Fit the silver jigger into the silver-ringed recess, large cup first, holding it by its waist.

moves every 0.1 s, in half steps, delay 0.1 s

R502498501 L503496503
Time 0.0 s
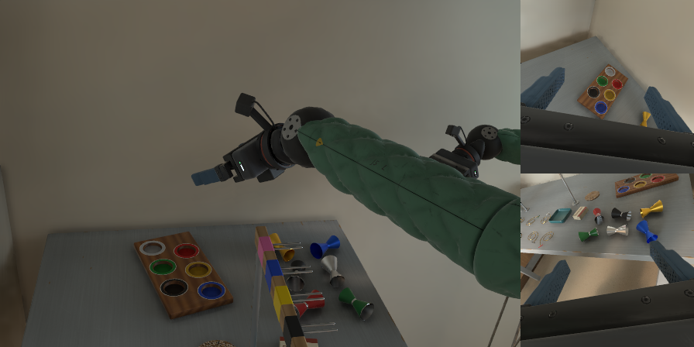C528 R608666545424542451449507585110e773635543 L490615467438552559562487577110e593571331

L510496506501496498500
L520494511504492493500
L540498524509482481500
L563504539514470469500
L578518549517462462500
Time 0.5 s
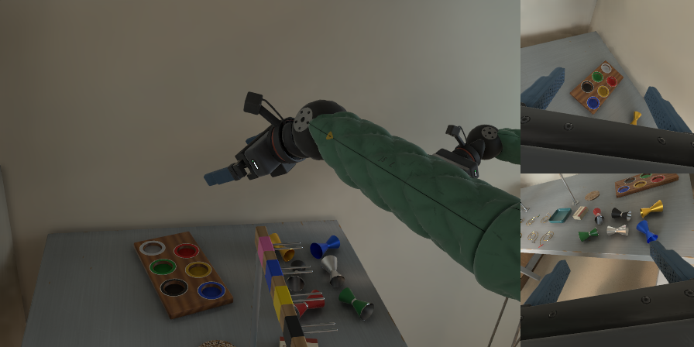C528 R608666545424542451449507585110e773635543 L498616472438557554549474583110e594577333

L586530555519456457500
L588544555521454455500
L583552552521454457500
L580560550523454456500
L580568550523454454500
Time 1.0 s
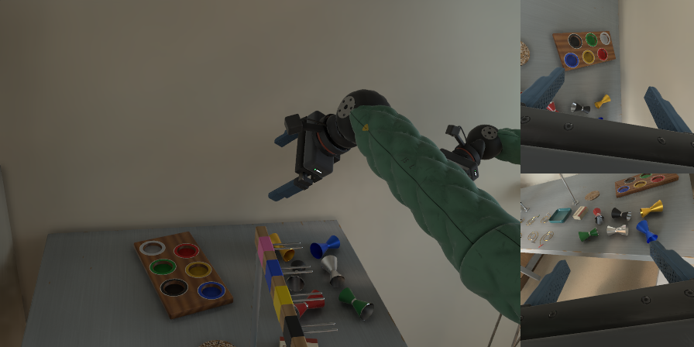C528 R608666545424542451448507585110e773635543 L520628486445571543496446584110e594598345

L575570546521454455500
L575576548521454455500
L571580547523454454500
L566580544523454454460
L564584543521454455460
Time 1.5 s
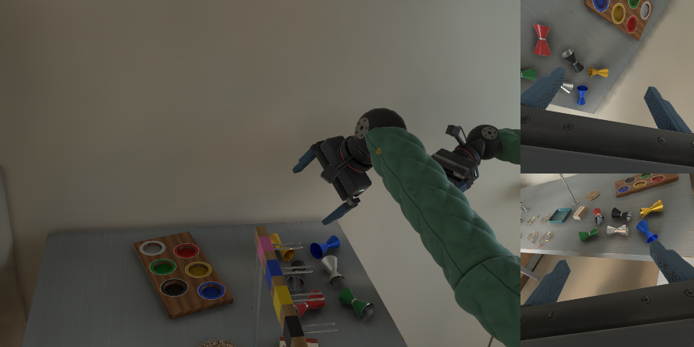C528 R608666545424542451449507585110e773635543 L538649498461583539440445558110e602620359

L559586542521456455460
L557588540523456454460
L552590538521454457476
L547596537521454455500e576574550
L541594536523456456500
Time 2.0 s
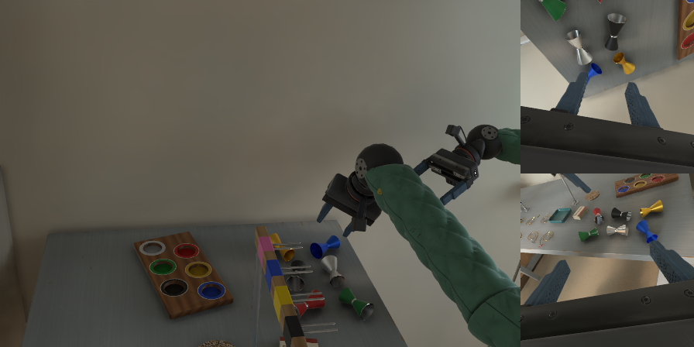C528 R608666545424542451449507585110e773635543 L553674508480588544405471515052e619641373

L531586531520460461500
L521576523516464467500
L513556515511474474500
L507536511510482483500
L503518503504492493500
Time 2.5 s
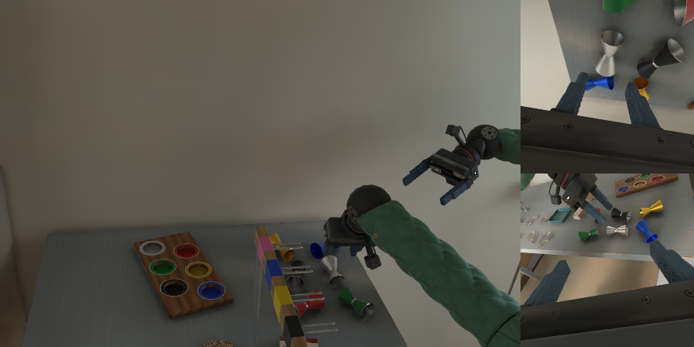C528 R608666545424542451449507585110e772635543 L557692514491585552401499484052e632651381

hold
L502498499500500500500
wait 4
L502496499
hold
L502496499
hold
hold
L501508502
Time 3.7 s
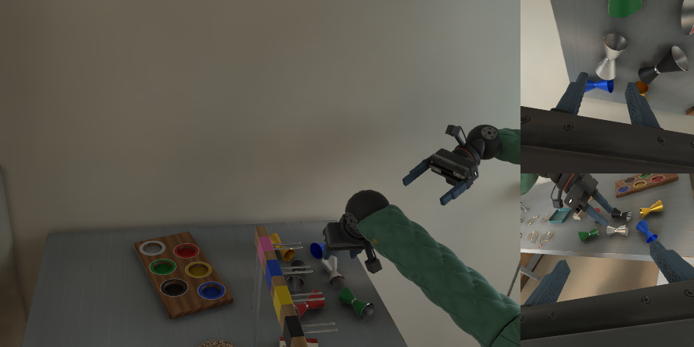C528 R608666545424542451449507585110e772635543 L558693514491585553401500483052e633651382

L499520504
L500534508
L501544512
L499544513
L499540511
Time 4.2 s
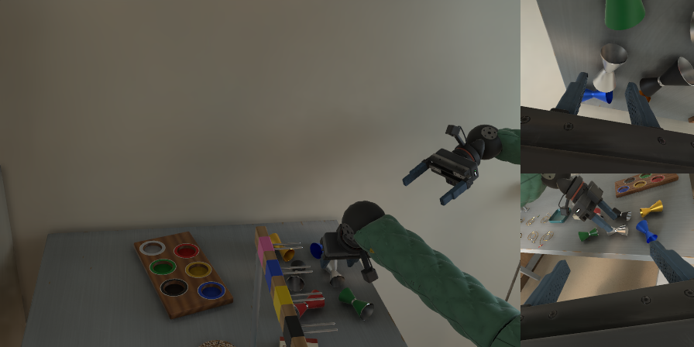C528 R608666545424542451449507585110e772635543 L557703517491585553401500483052e634653385

L500532508
L502526508
L502518506
L501510504
L501504502
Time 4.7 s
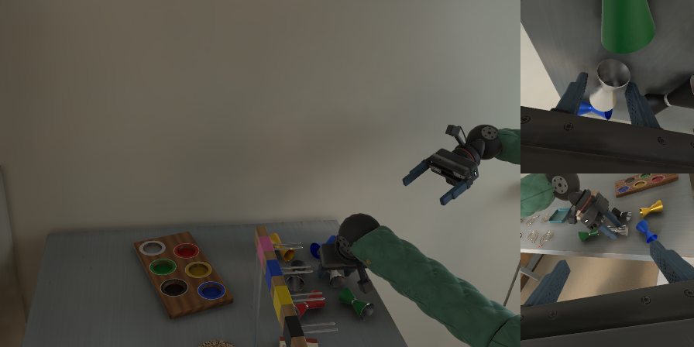C528 R608666545424542451449507585110e772635543 L557710519491585553401500483052e634654387

L500498500
hold
L502496499500498500460
L502498499500498500460
L502498499500500500460
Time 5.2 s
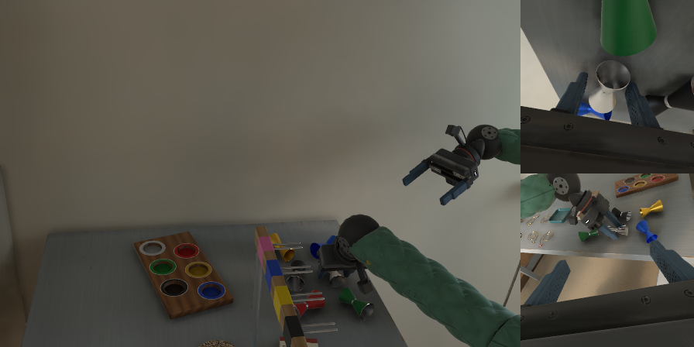C528 R608666545424542451449507585110e772635543 L557710519491585553402500483036e635654388

L500498500501500502464
hold
L502496499500500500500
hold
L502488499
L502476499
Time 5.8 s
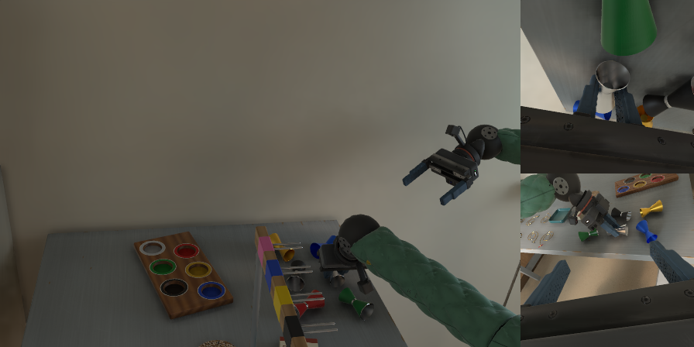C528 R608666545424542451449507585110e772635543 L557710519491585553401500483022e635654388

L502456499
L502442499
L502438499
L502448499
L502468499
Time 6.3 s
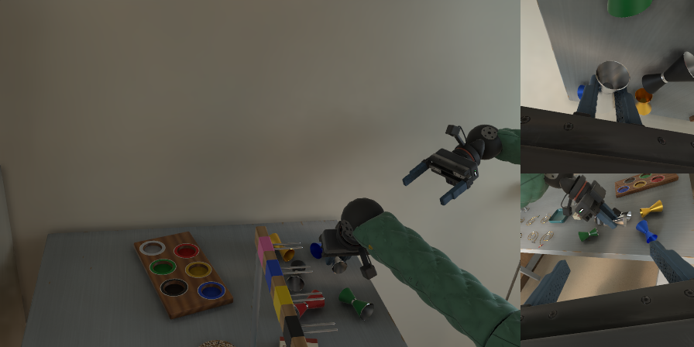C528 R608666545424542451449507585110e772635543 L557697519491585553402500483022e632652385

hold
hold
hold
L490488501493506506500
L474478503487514514500
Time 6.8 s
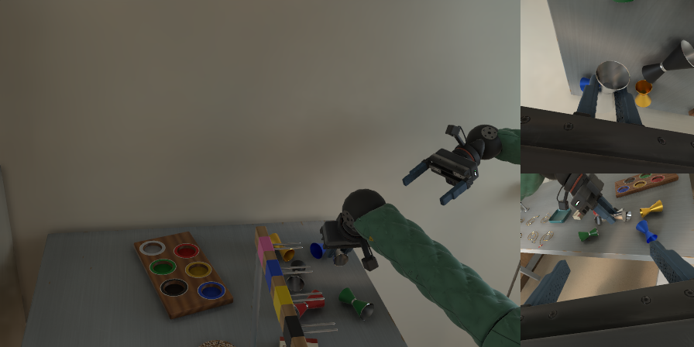C528 R608666545424542451449507585110e772635543 L556694519490585551401498484022e630652386

L448468508477524523500
L424464511469534531500
L407462515465540537500
L402468515461542540500
L400470513459542540500
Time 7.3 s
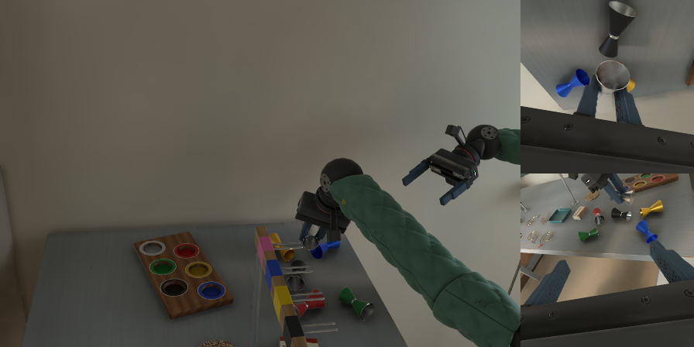C528 R608666545424542451449507585110e772635543 L532686522475593528409468525022e605639393

L398474514459544540500
L394478515462544542500
L396484514463542539500
L396486514461542540500
L395490517462544542500
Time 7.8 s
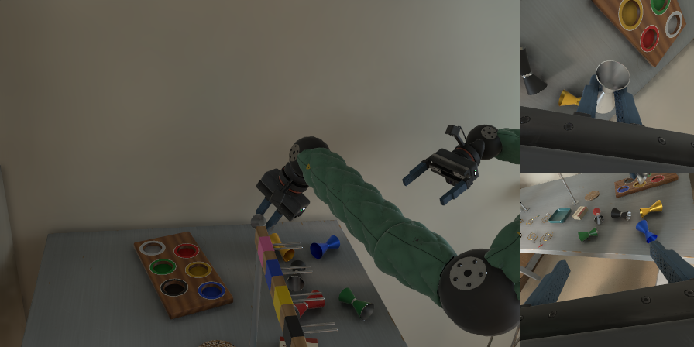C528 R608666545424542451449507585110e773635543 L506682525452587511438458566022e583622404

L392494515462544542500
L394498515462544542500
L397502516462544542500
L398506516462544542500
L398512516463542539500
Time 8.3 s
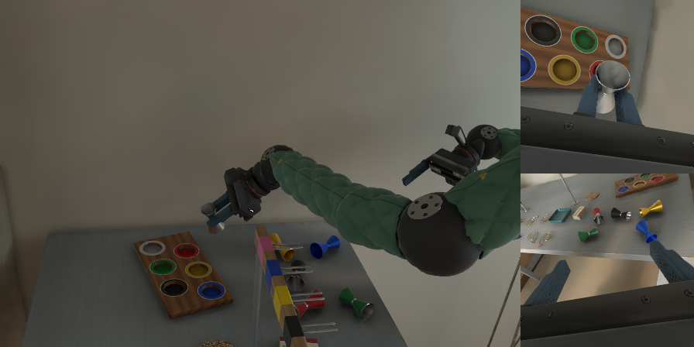C528 R608666545424542451449507585110e773635543 L477683530426567507486474596022e570609417

L397520516465540539500
L401530517471534531500
L407538517478528525500
R502498499 L427544514487516514500
L452544507495506505500
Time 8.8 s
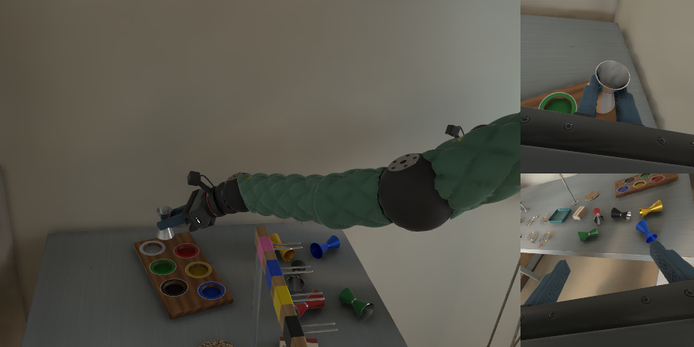C528 R608666545424542451449507585110e773634543 L451692534414549515517500599022e569606439

L476534503501502502500
L491522498
L499510498
L503502497
hold
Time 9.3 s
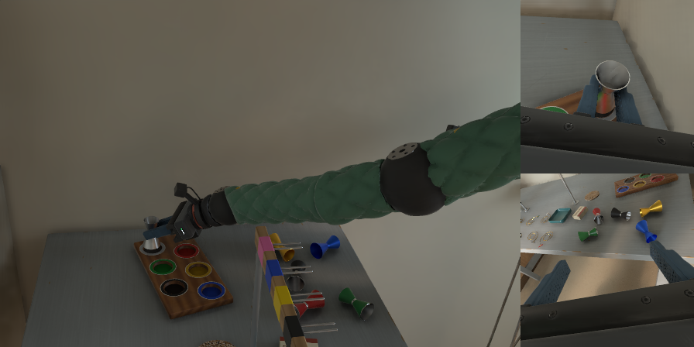C528 R608666545424542451449507585110e773634543 L446698535414548516518500598022e572608449

hold
hold
L504496499
hold
L505494496
hold
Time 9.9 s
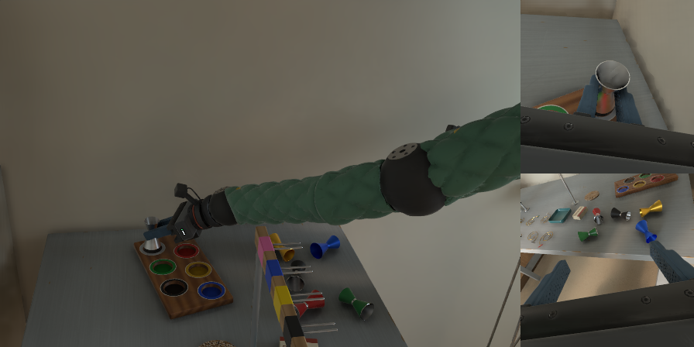C528 R608666546424542450449507585110e773634543 L447698535414548516518500598022e572608448

hold
hold
hold
L504498499
L503502497
L503504497
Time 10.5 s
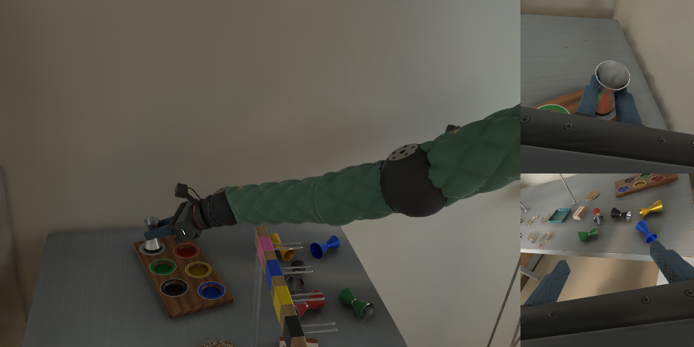C528 R608666546424542450449507585110e773634543 L447698535414548516518500598022e572608449

L503506497
L503506497
L503506497
L501506498
L502506499
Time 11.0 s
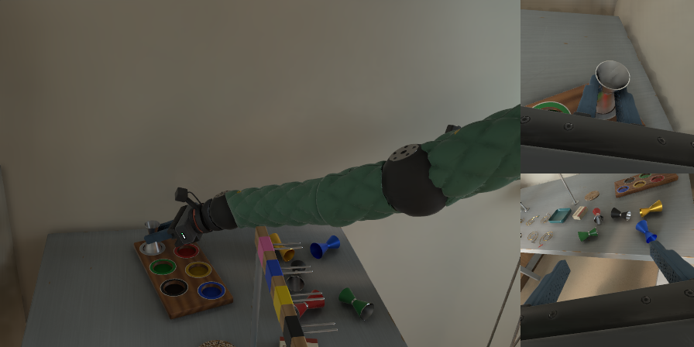C528 R608666545424542450449507585110e773634543 L447701535414548516518500598022e573609452

L503504497
hold
hold
R501496498 L503496497
hold
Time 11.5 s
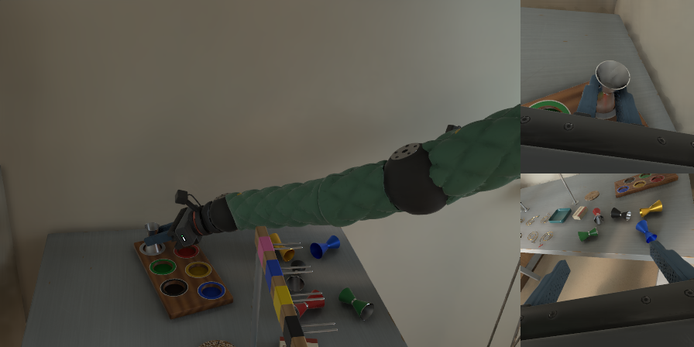C528 R608666545424542450449507585110e773635543 L447702535414548516518500598022e574609453

hold
hold
R503496497 L503494497
hold
hold
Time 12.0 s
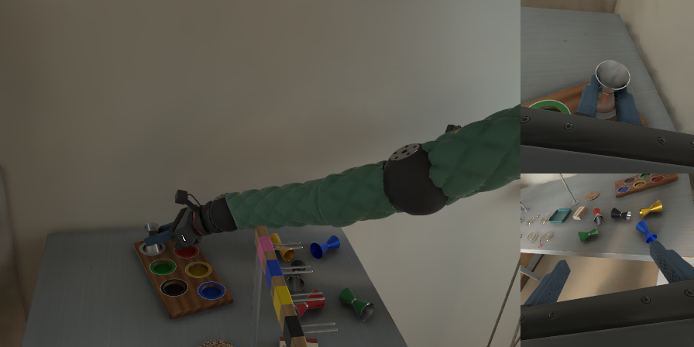C528 R608666545424542450449507585110e773634543 L447702534414548516518500598022e574609452

hold
L504494499500500500540
hold
hold
hold
hold
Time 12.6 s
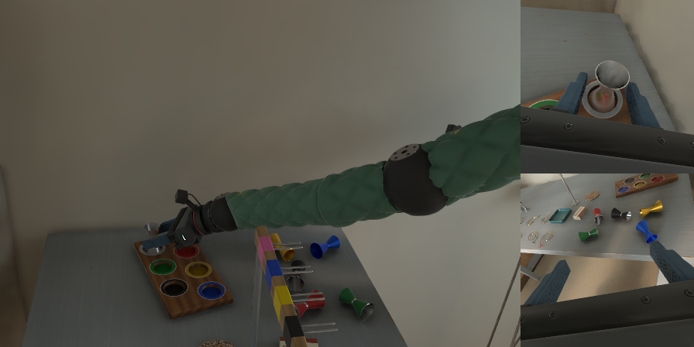C528 R608666545424542450449507585110e773634543 L447702535414548516518500598062e574609452

L505488496
L513478496
L525458493
L539434489
L550414486
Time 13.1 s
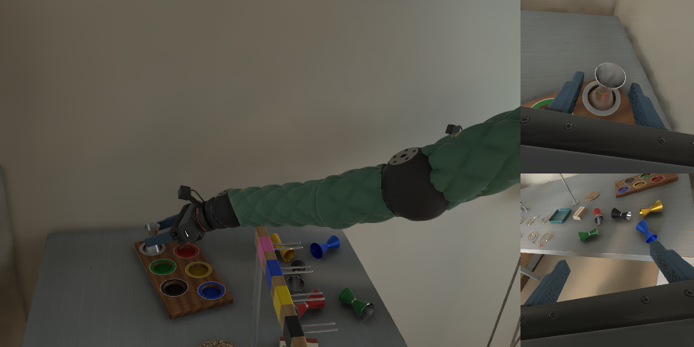C528 R608666545424542450448507585110e773634543 L451696534414548515518500598062e570607438

L555406487
L551412490
L540428493
L526454495e489480474
R500498500 L512480499
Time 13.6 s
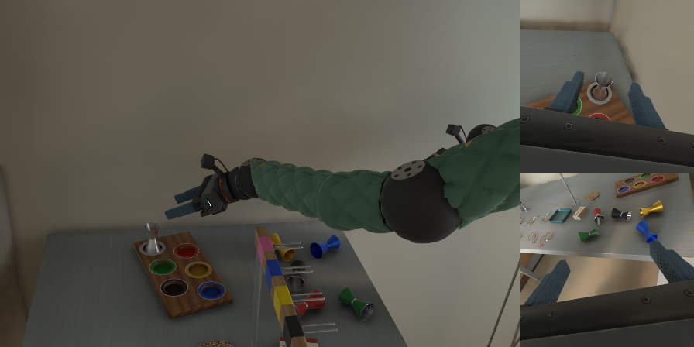C528 R609666545424542450448507585110e773634543 L463675532414548516518500598062e565600419

hold
hold
hold
hold
hold
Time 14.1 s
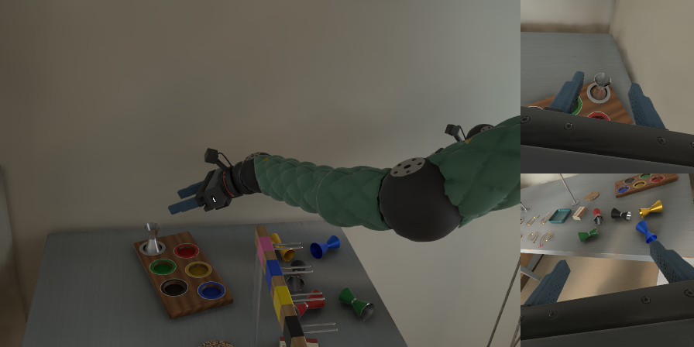C528 R608666545424542450448507585110e773635543 L463674532414548516518500598062e565600419

L501496498
hold
hold
hold
hold
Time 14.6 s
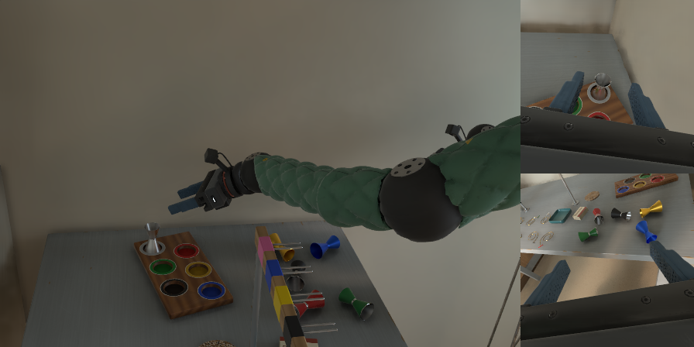C528 R608666545424542451449507585110e773635543 L463674532414548516518500598062e565600419

hold
hold
hold
hold
hold
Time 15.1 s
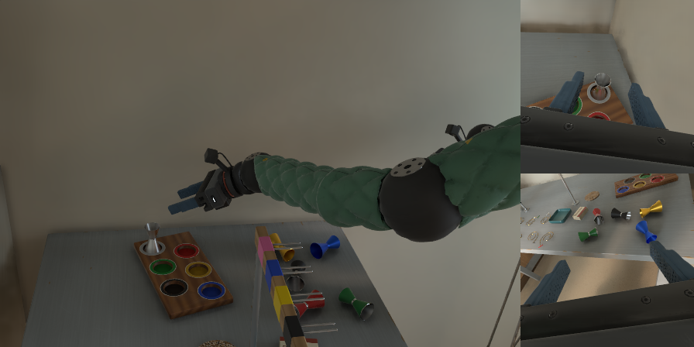C528 R608666545424542451449507585110e773635543 L463674532414548516518500598062e565600419

done
